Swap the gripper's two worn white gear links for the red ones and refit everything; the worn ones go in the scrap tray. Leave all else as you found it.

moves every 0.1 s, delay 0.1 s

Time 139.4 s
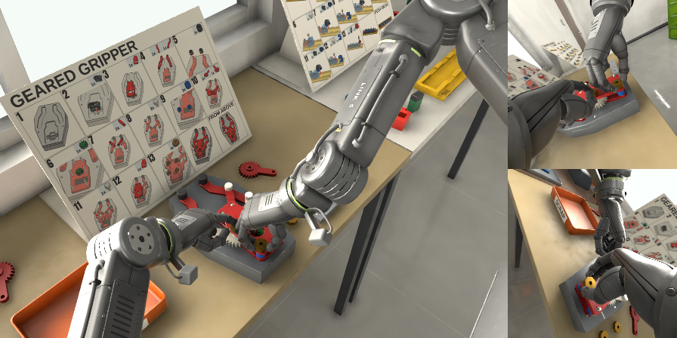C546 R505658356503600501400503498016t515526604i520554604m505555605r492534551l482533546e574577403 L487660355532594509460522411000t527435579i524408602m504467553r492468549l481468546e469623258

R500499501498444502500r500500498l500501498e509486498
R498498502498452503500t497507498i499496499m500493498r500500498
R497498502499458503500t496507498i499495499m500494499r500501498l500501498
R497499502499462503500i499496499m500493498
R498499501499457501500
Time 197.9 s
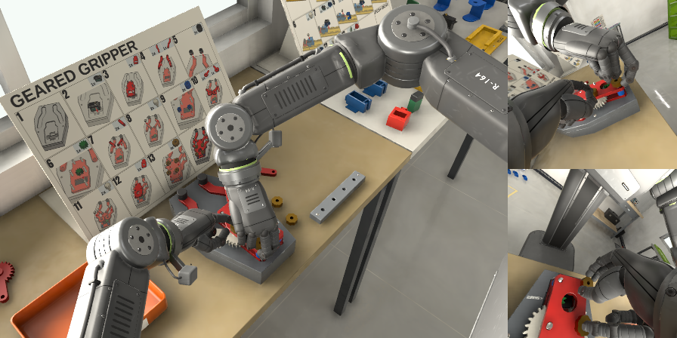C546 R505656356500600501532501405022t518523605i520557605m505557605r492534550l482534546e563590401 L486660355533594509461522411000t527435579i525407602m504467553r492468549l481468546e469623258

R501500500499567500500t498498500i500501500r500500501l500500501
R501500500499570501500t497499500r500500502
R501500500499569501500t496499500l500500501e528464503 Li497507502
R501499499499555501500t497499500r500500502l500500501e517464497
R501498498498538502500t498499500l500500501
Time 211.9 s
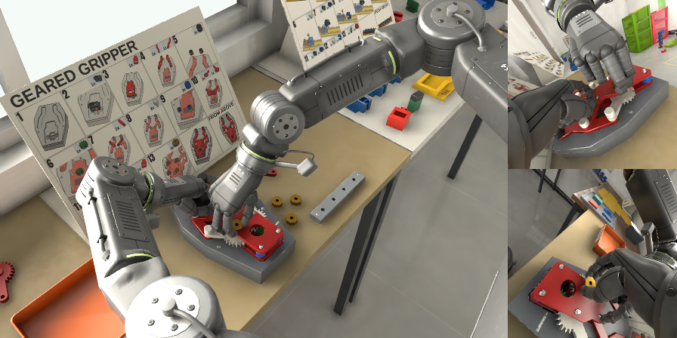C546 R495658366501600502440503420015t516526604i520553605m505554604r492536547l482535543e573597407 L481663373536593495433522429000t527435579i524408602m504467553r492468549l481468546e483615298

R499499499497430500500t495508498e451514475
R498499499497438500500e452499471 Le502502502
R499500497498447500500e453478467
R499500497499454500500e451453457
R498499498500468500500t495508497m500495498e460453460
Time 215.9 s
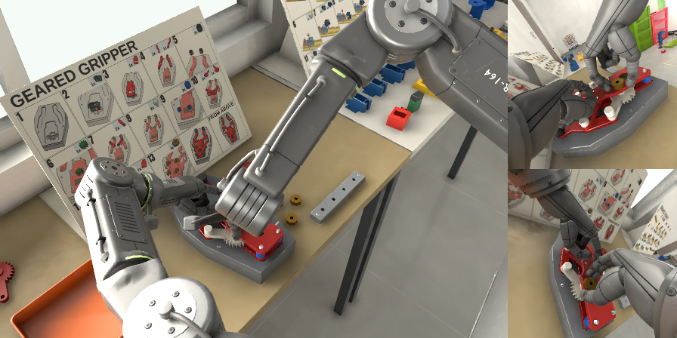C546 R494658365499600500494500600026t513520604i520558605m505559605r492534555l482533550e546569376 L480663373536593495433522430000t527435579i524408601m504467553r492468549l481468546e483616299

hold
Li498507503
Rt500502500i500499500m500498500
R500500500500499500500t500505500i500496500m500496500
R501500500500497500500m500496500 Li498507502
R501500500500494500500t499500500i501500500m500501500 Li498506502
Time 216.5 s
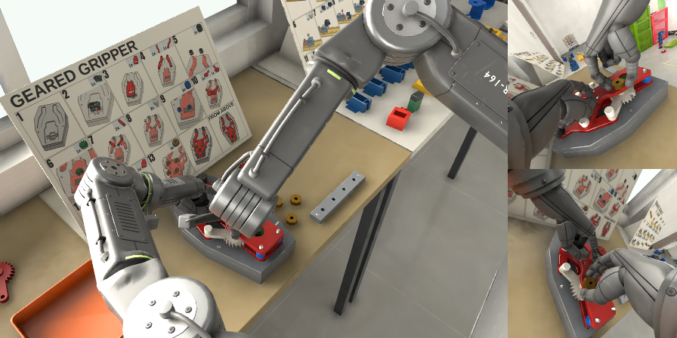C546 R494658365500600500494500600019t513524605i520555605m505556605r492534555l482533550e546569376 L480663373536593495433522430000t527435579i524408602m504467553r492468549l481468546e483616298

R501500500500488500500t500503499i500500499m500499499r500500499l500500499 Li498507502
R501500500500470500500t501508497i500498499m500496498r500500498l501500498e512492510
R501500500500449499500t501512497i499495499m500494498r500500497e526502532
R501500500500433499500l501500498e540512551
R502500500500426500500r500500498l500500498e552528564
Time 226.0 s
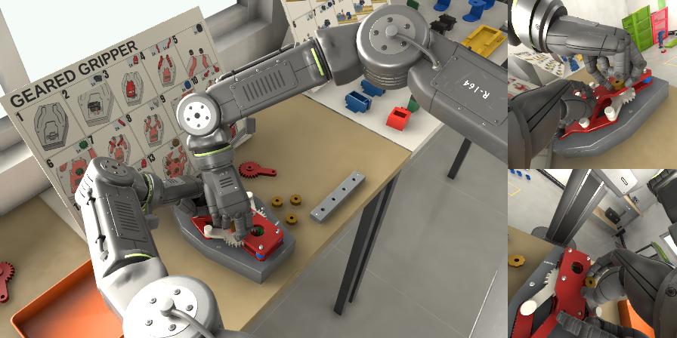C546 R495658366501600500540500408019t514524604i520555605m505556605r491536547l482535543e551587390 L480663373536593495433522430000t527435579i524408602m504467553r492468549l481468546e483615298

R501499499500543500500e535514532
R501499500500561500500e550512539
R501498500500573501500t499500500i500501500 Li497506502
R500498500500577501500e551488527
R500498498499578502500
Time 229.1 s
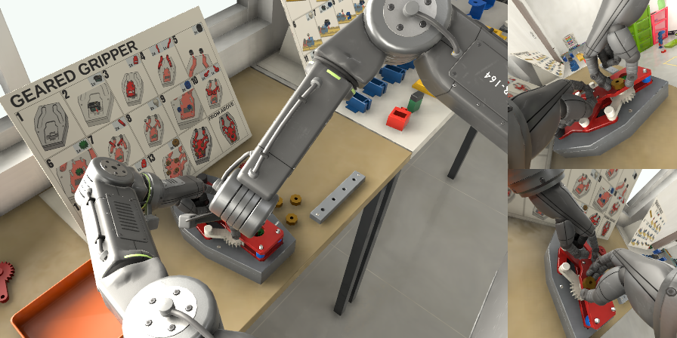C546 R495658366500600500496500600020t513523604i520556605m505555605r491533556l482533550e546568375 L480663373536593495433522430000t527435579i524408602m504467553r492468549l481468546e483615298

R500500500500485500500t500503499i500501500 Li497507502
R501500500500466500500t500506499i500500499m500498499r500500498l500500498e515497518
R501500500500446500500t500507498i500499499m500497498e530507540
R501500499500431500500r500500497e543515555
R501500499499425500500t500507498i500498500m500497499l501500498e553528563
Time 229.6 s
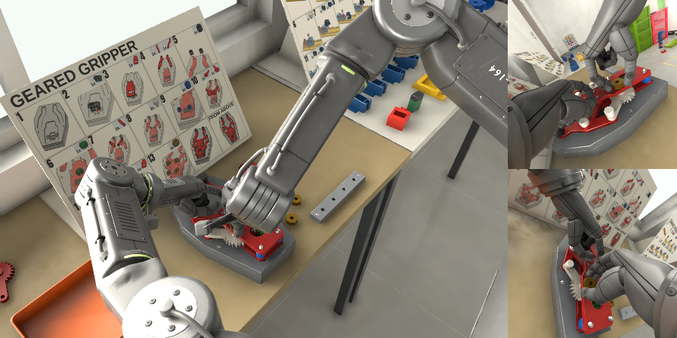C546 R494658366501600500448501585017t514525604i520554604m505554605r491533554l482533548e553569385 L481663373536593495432522430000t527435579i524408602m504467553r492468549l481468546e483615298

R501499499499422500500t499507498m500496499r500500498e557533559
R501499500500424501500t499508498i500498500r500500498l501501498e556531550 Li499506502
R501499501500429502500m500495498r500500498l500500498e546524535
R502499501499436502500t498509497i499497499m500494498r500500498l500500498
R501499501499442501500r500500498l500500498e515496506
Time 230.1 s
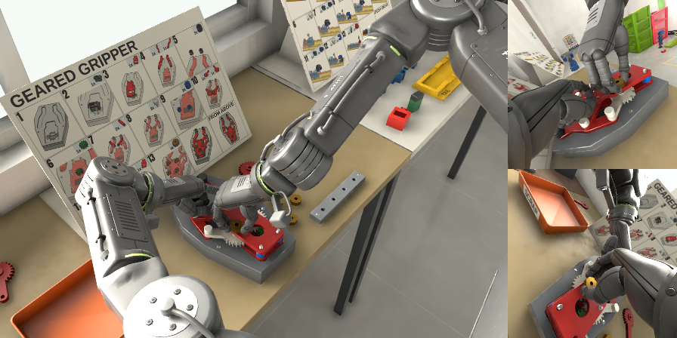C546 R495658365502600501400502509015t515526604i520553605m505554605r492533551l482534545e572578403 L481663374536593495432522430000t527435579i524408602m504467553r492468549l481468546e483615298

R499499502499448502500i499496499r500501498e510508507
R497499501499453502500t497508498e510535514
R498499501499454502500r500501499l500501499e511558518
R499499501498447501500
R499499502498437500500i500498500m500496499r500501499
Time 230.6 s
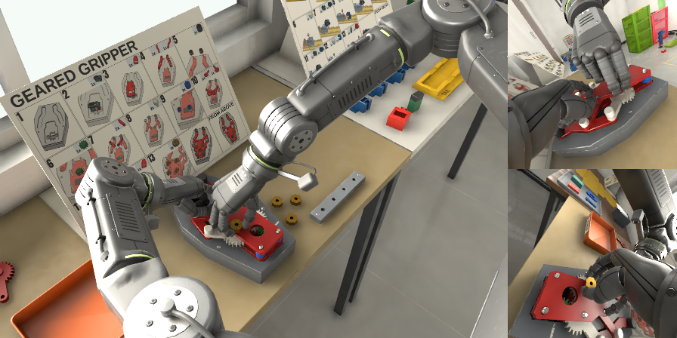C546 R495658365502600502418502442015t515525604i519552604m505553604r492534548l482534543e576590407 L481663373536593495433522430000t527435579i524408602m504467553r492468549l481468546e483615298

R499500501498428500500e469543490
R499500500497424500500t495509497i500497499r500501499e456527479
R499499499497430500500e451511474 Li499506503
R499499498497441500500e452494471 Le502502502
R499500497498450500500e453470465
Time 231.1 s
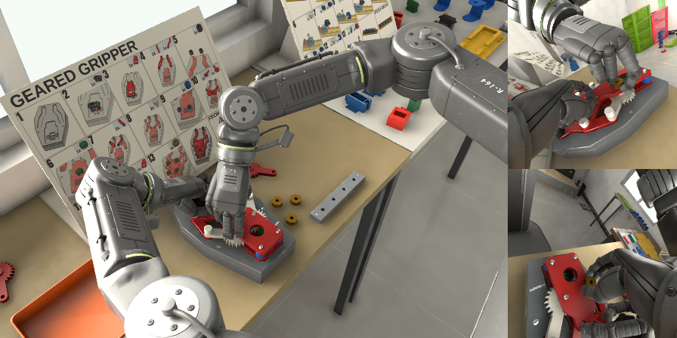C546 R495658366500600501507501400015t515526604i520554605m505554605r492535547l482535543e562600401 L480663374536593495433522430000t527435579i525407602m504467553r492468549l481468546e483615298

R499500497499458500500t495508498i499496499m500494498r499501499e452450456 Li498507502
R498498499500472500500e464455462 Li498507502
R498498500501485500500t494510497i500498500m500496499
R498499500 Li498505502
hold
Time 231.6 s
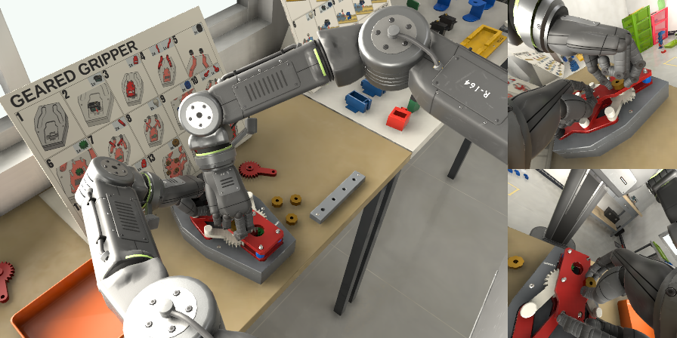C546 R495658366500600500543500410015t514525604i520553605m506554605r491536547l482535543e550586389 L481663373536593495433522430000t527435579i524408602m504467553r492468549l481468546e483616298

Li498505501
Ri499497499 Li498505501
R499499498500501500500t498504499i500499500m500497499
R499499498500502500500t500499500i500501500m500499500 Li498506502
R499499498500506500500m500501500e504505505
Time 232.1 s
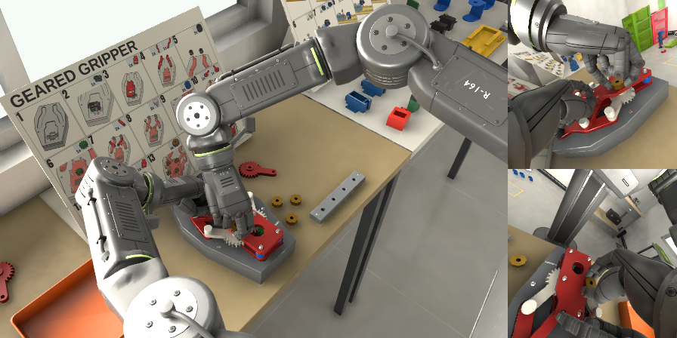C546 R495658366500600500543500410017t514525604i520553605m506555606r491536547l482535543e550586389 L481663374536593495433522430000t527435579i524408602m504467553r492468549l481468546e483616298

R499499498500509500500t499498500i500502500m500502500 Li498506502
R500500498500524500500t499498500i500502500m500502500e520513521
R500500499500545500500t499498500i500503500m500503500e538520535
R500499499500563501500t499498500e551516541
R501498500500573501500e557507538
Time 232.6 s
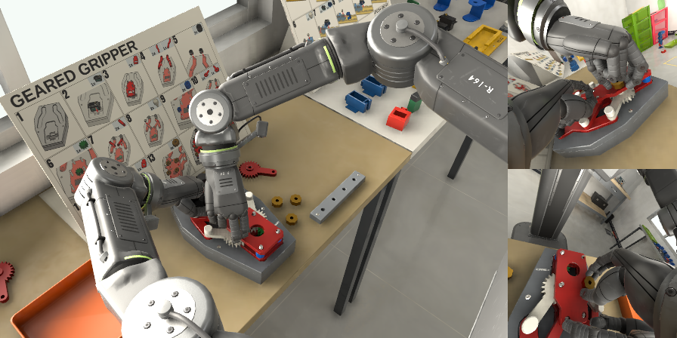C546 R494658366501600502504502400023t513522604i520556605m506559606r491536547l482535543e559590398 L480663373536593495433522430000t527435579i524407602m504467553r492468549l481468546e483615298

R501498500499577502500t500500499
R500498498499578502500t500501500e533457507
R500497497498567502500t500499500i500501500r500499503l500500501
R500496497498549502500 Li498506503
R501497498498533502500l501498503
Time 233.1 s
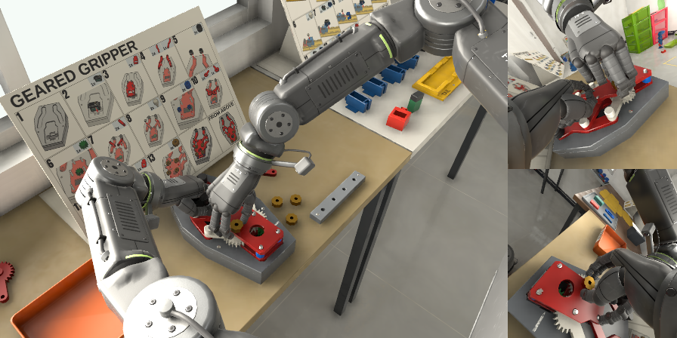C546 R494658365501600501417501444026t513520604i520558605m506559606r491535549l482535544e571575402 L481663373536593495433522430000t527435579i524407602m504467553r492468549l481468546e483616298

R501498500499524501500r500500502e485458471
R502499500500521500500t500501500e487469476 Li498505502
R502499500500520499500r500500502l500500501e491481484
R501500499500519500500l500500502e498496497
R501500498500521500500m499500499r500500502l500500502
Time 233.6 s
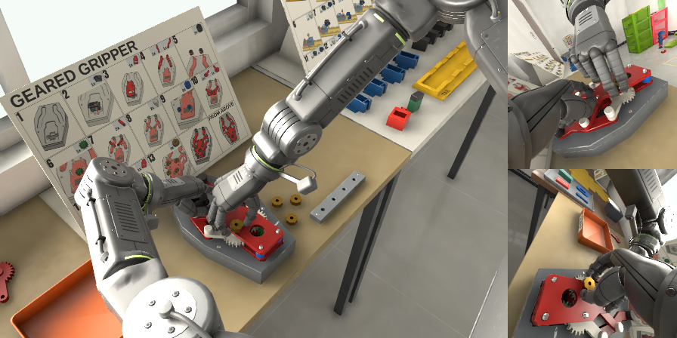C546 R495657366501600500405501470025t513521604i520558605m506559606r491535552l482533547e568563393 L480663373536593495433522430000t527435579i524407602m504467553r492468549l481468546e483615298

R500501497500533500500l500500502e515540530
R499500499501550501500t500499500r500500502e510554531
R499498502501566501500l500500501 Li498505501
R498497503501574502500m500499500l501500501
R499498501501577502500m500497500r500499501e455504474 Li498506501
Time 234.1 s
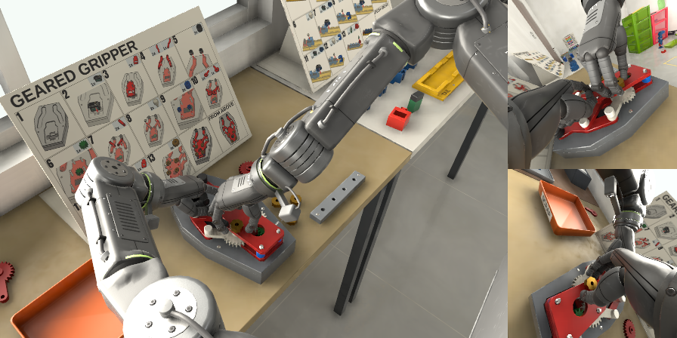C546 R495658366502600499406502534027t512520604i520558605m505560605r491535554l482533549e568579401 L481663374536593495432522430000t527435579i524407602m504467553r492468549l481468546e483616298

R500500499501578501500e444482453 Li498507502
R500500498502578500500e441470438 Li498507502
R501499499503577499500r500500501e444467427 Li498508502
R501499499503561499500e459474437
R501498499502538500500m500501500
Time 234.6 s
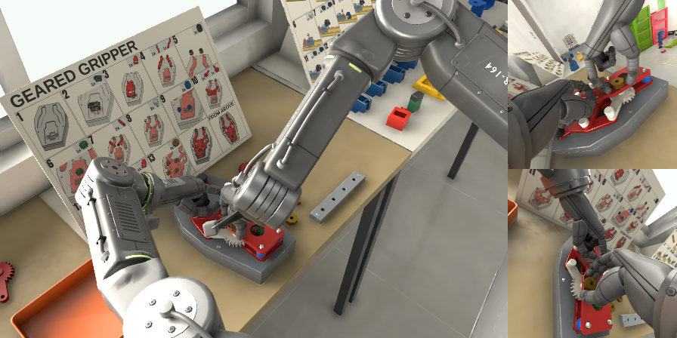C546 R495658366500600499482501598026t513520604i520558605m505558605r491534555l482533550e548570380 L481663373536593495432522430000t527435579i524408601m504467553r492468549l481468546e483615298

Li498508503
hold
hold
hold
hold
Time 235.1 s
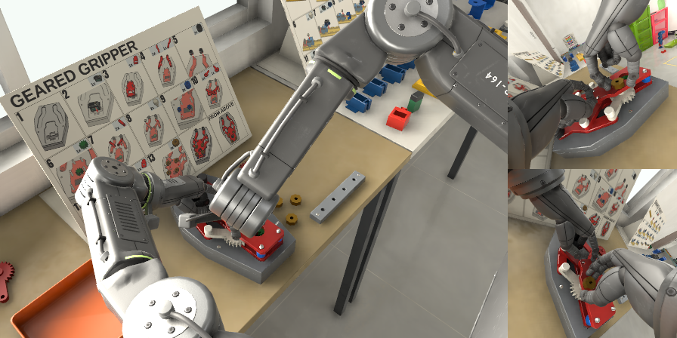C546 R494657365500600500496500600026t513520604i520558605m505559605r491534556l482533550e546568375 L481663373536593495433522430000t527435579i524408602m504467553r492468549l481468546e483616298

hold
R500500500500499500500m500499500
R500500500500497500500t500504500i500496500m500495500
R500500500500493500500 Li499508503
R501500500500486500500t500504500i500496500m500496500
R501500500500467500500t500499500i499500500m500499500
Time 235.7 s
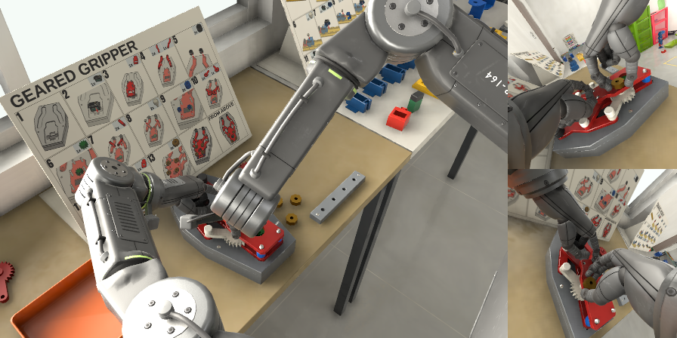C546 R494658366500600500490500599019t513523604i520554605m505556606r491534556l482533550e546568375 L481663374536593495433522430000t527435579i525408602m504467553r492468549l481468546e483616298

R501500500500448499500t500504499i499499500m500497499r500500499e528506539
R501500499499432500500t501509498i499497499m500496498r500500497l500500498e541514554
R501500499499425500500t501511498i500496499m500495498e553529566
R502500499499423501500t500509498l501500498e558531561
R502499500500424501500t499509497i500496499m500494498r500500498l501500498e556532551 Li498507503
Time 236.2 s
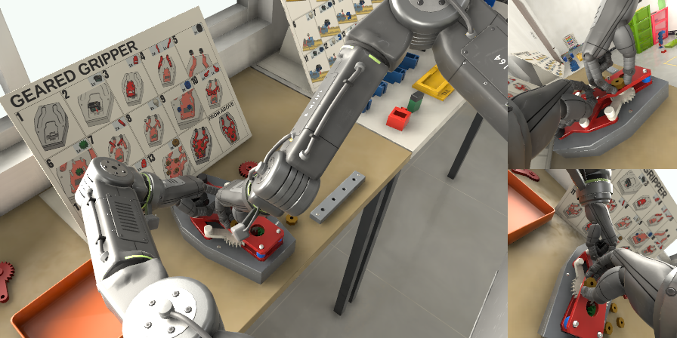C546 R494658365502600500418502557015t514526604i520553605m505554605r491534553l482533548e561573394 L481663374536593495433522429000t527435579i525408602m504467553r492468549l481468546e483615298

R501499501500429502500t499509497r500500498e547525537
R501500501499435501500i499496499r500500498l500500498
R500500501499442501500r500500498l500500498e517499508 Li498506502
R499499502499448502500e512512509 Li498507502
R498499501499452503500t498509498r500501498l500501498e514538516
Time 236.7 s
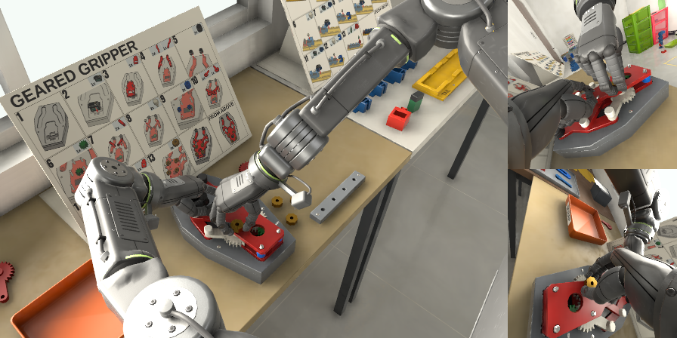C546 R495658365502600501406503465015t515526604i520552605m505554605r492534550l482533545e574577403 L480663373536593495433522430000t527435579i524408602m504467553r492468549l481468546e483615298

R498499501498453502500e511560518 Li498506502
R499500502498446501500 Li498506502
R499500502498436500500t497511497m500496499r500501498l500501499
R499500501498428500500
R499500500497424500500t495509497e453529478
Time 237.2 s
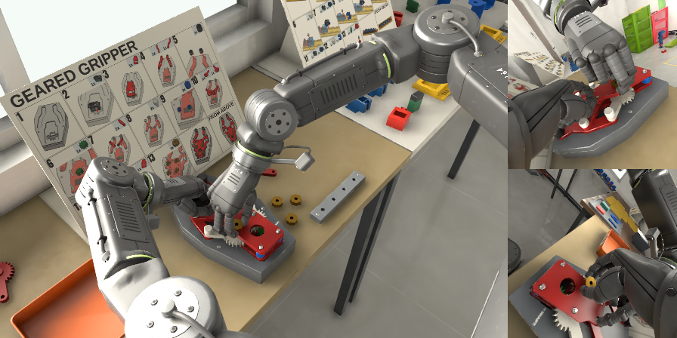C546 R495658366501600503452503412015t516526604i520553605m506554605r492535547l482535543e573599407 L481663373536593495433522429000t527435579i524408602m504467553r492468549l481468546e483615298

R499500499497431500500e450509473 Li499506501e501500502
R499500498497441500500e452491471 Le501501502
R499500497498451500500e453469466
R499500497499458500500e452448456 Li498507502
R498499499500471500500e462454461 Li498506502
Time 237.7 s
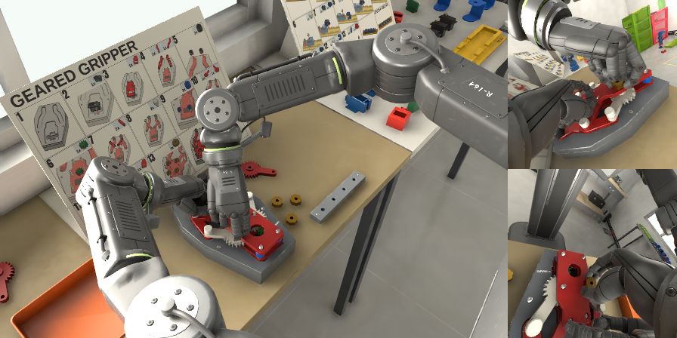C546 R495658366500600499536499407015t515524604i519551604m506552605r492535547l482535543e555594395 L481663374536593495432522430000t527435579i524409602m504467553r492468549l481468546e483615298

Rt495511497r500501500
hold
hold
hold
Li498506503
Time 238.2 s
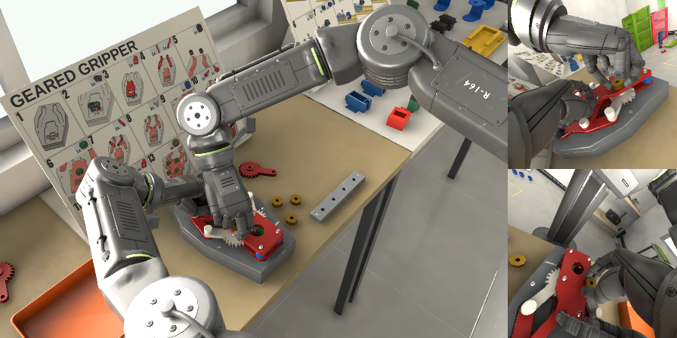C546 R495658366500600500544500410015t514526604i520552605m506554605r492536547l482535543e550586389 L481663374536593495433522430000t527435579i524408602m504467553r492468549l481468546e483615298

R498499498500501500500t498505498i500498499m500497499
R498499498500502500500t501500500i500499500m500499500
R498499498500505500500t500499500i500501500m500501500e501505503
R499499498500509500500t499498500i500502500m500501500e506507508 Li499505502
R500500498500522500500t498498500i500502500m500502500e517512519 Li499506502
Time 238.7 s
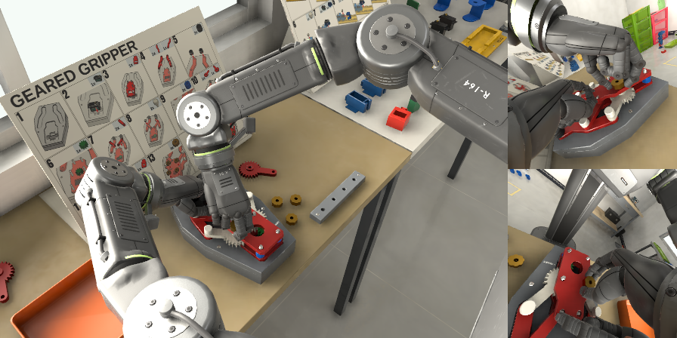C546 R494658366500600500538500408020t515523604i520555605m506556605r492536547l482535543e550587390 L480663373536593495433522430000t527435579i524407602m504467553r492468549l481468546e483615298

R501499499500543500500t499498500i499502500m500503500e537517534
R501499500500561500500e552521542 Li498507502
R501498500500573500500
R500498500500577501500i500502500 Li498506502
R500498499499578502500e535458509
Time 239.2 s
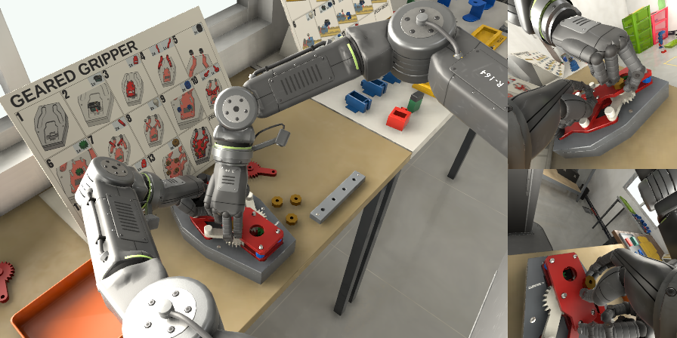C546 R494658366502600503455503411024t514522604i519557605m506558605r492536547l482535543e568590403 L481663374536593495433522430000t527435579i525408602m504467553r492468549l481468546e483615298

R500497497498568502500
R501497497498551502500i500499500
R501497498498534502500i501500500r500499501l500500501
R501498500499525501500t500501500 Li498506501
R501499500500521500500e486468475
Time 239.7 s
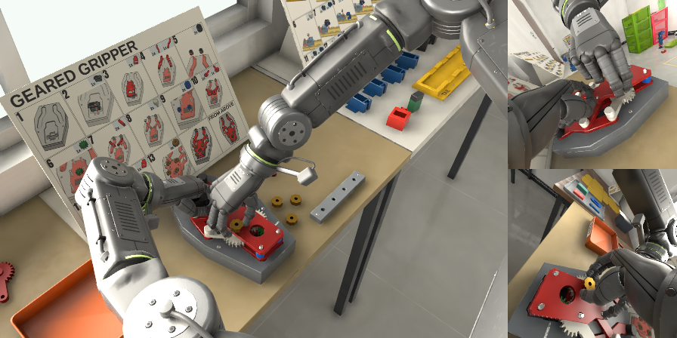C546 R494657366500600500411500455025t514520604i520557605m506559605r492535548l482535543e570568397 L481663374536593495433522430000t527435579i524408602m504467553r492468549l481468546e483615298

R502499500501520499500e490480483
R502500499500520499500i499500500e497494495
R501500498500520500500t499500500r500500501l500500501
R500501497500532500500i500501500m499500500l500500502e513538528 Li498505502
R499500499501548501500t499499500r500499505l501498504e511554532
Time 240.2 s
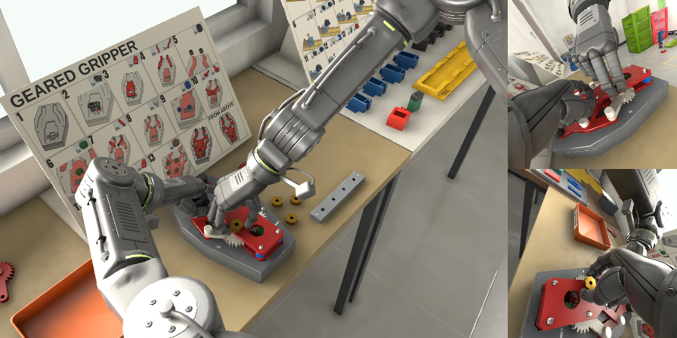C546 R495658365503600500401503485024t513521604i520558605m506559606r492535549l482535545e569567397 L481663373536593495433522430000t527435579i524407601m504467553r492468549l481468546e483615298

R498498502501564501500l500499503
R498497503502574502500r500499504l500500502 Li498506503
R499498501501577502500l500500501e457507476 Li498508503
R501499499502578501500m499495498l501499502e445483454 Li498508503
R501500499502578500500r500500501e442472440
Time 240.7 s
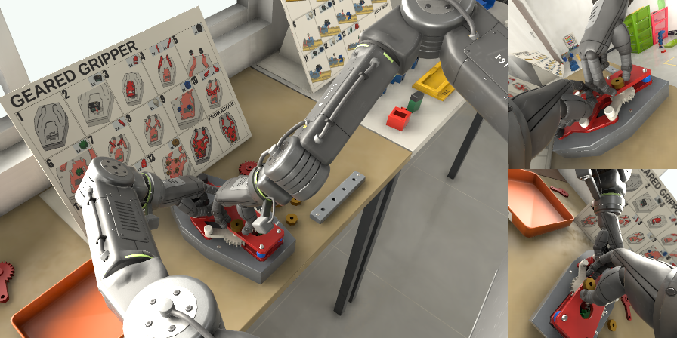C546 R494658366501600498427502568026t513520604i520558605m505559605r492534554l482533548e561577396 L481663374536593495432522430000t527435579i524407602m504467553r492468549l481468546e483615298

R501500500502578499500e445470431 Li498508503
R501499499502564499500m500501500l500500501e458478441
R501498499502540500500r500500501
hold
R501499500
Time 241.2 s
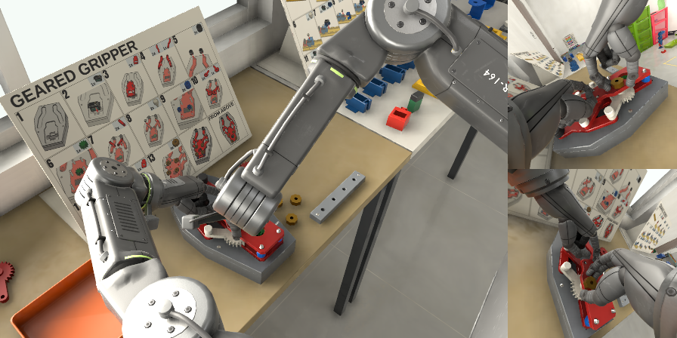C546 R495658366500600500496500600026t513520604i520558605m505559605r492534556l482533550e546569377 L481663373536593495433522430000t527435579i524407602m504467553r492468549l481468546e483615298

hold
hold
R500500499500499500500t500503500i500498500m500498500 Li498508502
R500500500500497500500t500504500i500496500m500496500
R501500500500493500500t500504500 Li498509502
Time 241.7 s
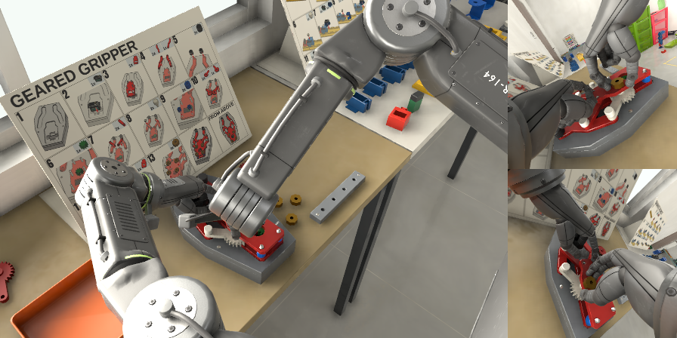C546 R494658366500600500495500600022t513522604i520556605m505557605r492534556l482533550e546569376 L481663373536593495433522430000t527435579i524408602m504467553r492468549l481468546e483615298

R501499500500487500500t500503500i500497500m500496500
R501499500500468500500t500503499i499500500m500499500r500500499
R501500499500448500500t500507498i499499500m500498499r500500498l500500498e528504535 Li498509503
R501500499500432500500t501511497i499497499m500496498r500500497e541512551
R501500499499425500500t500510497l501500498e552525561
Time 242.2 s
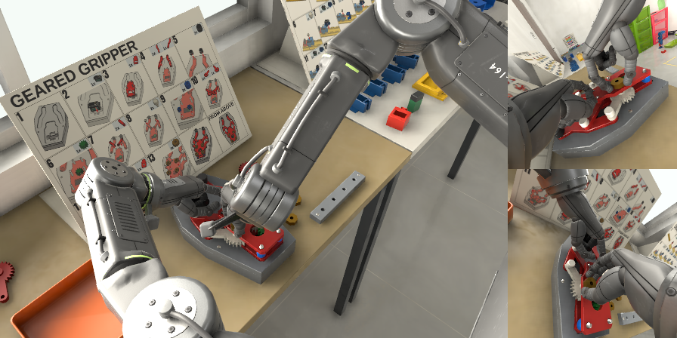C546 R494658365501600500449501586016t514526604i519554605m505555605r492534554l482533548e553569385 L481663373536593495433522430000t527435579i524408602m504467553r492468549l481468546e483615298

R501499500499423500500t499509498i500496499m500495499r500500498l501501498e557529559
R501499501499423501500r500500498e556531550
R501499501500428502500r500500498l500500498e548528538
R501500501499434502500r500500498l500500498e534515523 Li499508503
R501500501499440502500t498510497r500500498
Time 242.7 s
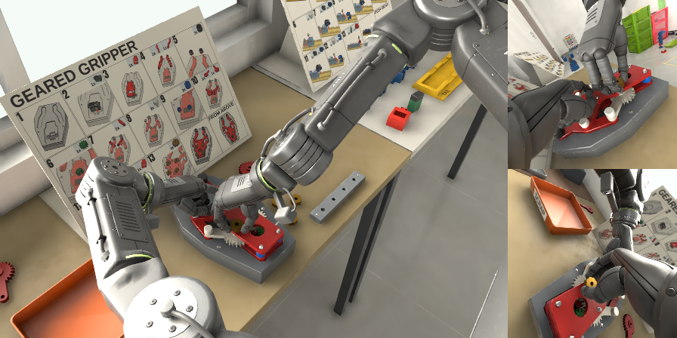C546 R495658365503600501400503501015t514526604i520553605m505554605r492534551l482533546e572578403 L481663374536593495433522430000t527435579i524408602m504467553r492468549l481468546e483615298

R499499502499447502500e512513509
R497499501499451503500t498508497m500495498r500501498l500501498e511537514
R497499501499453502500e511559517 Li498508502
R498500502499445501500
R499500502498435500500t496510497m500498499r499501499l500501499 Li498507502
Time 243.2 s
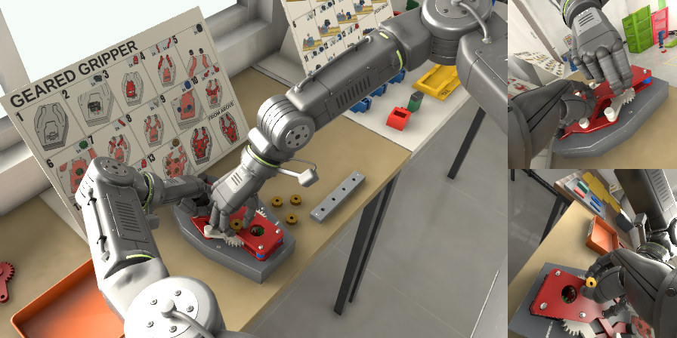C546 R495658366501600502429503429015t516526604i520553605m505554604r492535548l482534543e576591408 L481663374536593495433522429000t527435579i524409602m504467553r492468549l481468546e483615298

R499500500498427500500t495510497e465542487
R499500499497424500500t494509498m500496499e454525478 Li499506502
R499499498497432500500t494508498r500501499e451507474
R499499498497443500500e453491471 Le501501502
R499500497498452499500e452466464
